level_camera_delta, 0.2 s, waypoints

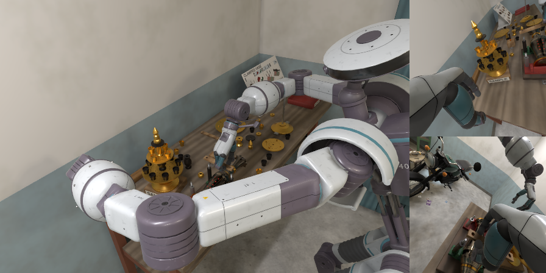R 32 812 965, -3 100 -3, -63 -4 -78, 6, tips 24 39 133, 27 74 135, 9 56 78. L -385 780 798, 0 100 0, 1 0 -100, 43, tips 21 -26 153, 30 -89 155, 5 -90 155. Base. Camera 983, -4 56 83, 100 7 0

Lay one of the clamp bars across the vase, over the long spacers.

R501503500500501500494t501507498i501493497m500500500 L500500500500500500501t500500500i500500500m500500500 B500500500
